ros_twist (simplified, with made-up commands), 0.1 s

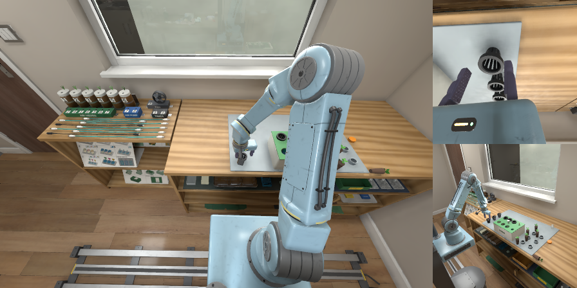R 449 95 80, -1 0 -100, -19 98 0, 64. Base. Camera 16 187 698, 63 2 -78, 3 -100 0

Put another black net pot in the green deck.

twist: {linear: {x: 0.030, y: 0.001, z: -0.031}, angular: {x: 0.00, y: 0.00, z: 0.00}}
gripper: {position: 0.064}
cmd_vel: {linear: {x: 0.000, y: 0.000}, angular: {z: 0.00}}
